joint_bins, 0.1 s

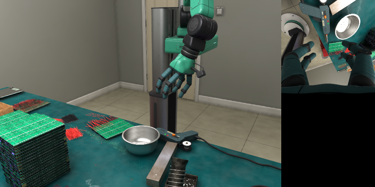R joints 64 51 99 -37 41 73, 190 -487 190, -38 -12 -92, -23 -95 22, 73, tips 18 -45 147, 18 45 146, -18 45 146, -18 -45 146. Torso joints 903. Camera 560 -1223 478, -53 78 -33, 83 56 -3

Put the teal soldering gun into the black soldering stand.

128 128 128 128 128 128 148 128 128 128 128 128 128 128 128 128 128 128 128 121
